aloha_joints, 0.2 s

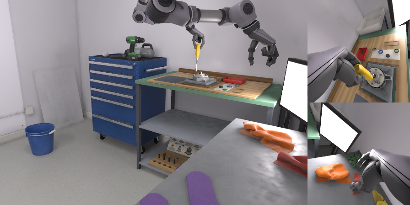R joints -21 28 114 11 -56 26, 380 -401 1121, 0 0 -100, 98 -17 0, 53, tips 15 13 124, 24 81 125, 5 81 126, -11 40 66, -27 38 59. L joints -22 35 114 21 -53 17, 386 408 1128, 0 1 -100, -100 0 0, 19, tips 15 -28 124, 22 -63 126, 5 -61 125, -12 -43 56, -28 -40 51. Torso joints 795. Base. Camera -215 -1330 1243, 15 95 -29, 99 -15 1
[-0.379, 0.607, 1.995, 0.374, -0.922, 0.299, 0.20, 0.015, -0.028, 0.124, 0.022, -0.063, 0.126, 0.005, -0.061, 0.125, -0.012, -0.043, 0.056, -0.028, -0.040, 0.051, -0.375, 0.493, 1.998, 0.193, -0.983, 0.454, 0.55, 0.015, 0.013, 0.124, 0.024, 0.081, 0.125, 0.005, 0.081, 0.126, -0.011, 0.040, 0.066, -0.027, 0.038, 0.059, 0.795, 0.000, 0.000, 0.000]

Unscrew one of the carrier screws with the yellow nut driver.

[-0.386, 0.780, 1.953, 0.785, -0.818, -0.079, 0.04, 0.021, -0.066, 0.107, 0.020, -0.038, 0.116, 0.005, -0.044, 0.117, -0.012, -0.042, 0.056, -0.027, -0.040, 0.051, -0.375, 0.494, 1.998, 0.193, -0.983, 0.454, 0.55, 0.015, 0.012, 0.124, 0.024, 0.081, 0.125, 0.005, 0.081, 0.126, -0.011, 0.040, 0.066, -0.027, 0.038, 0.059, 0.795, 0.000, 0.000, 0.000]
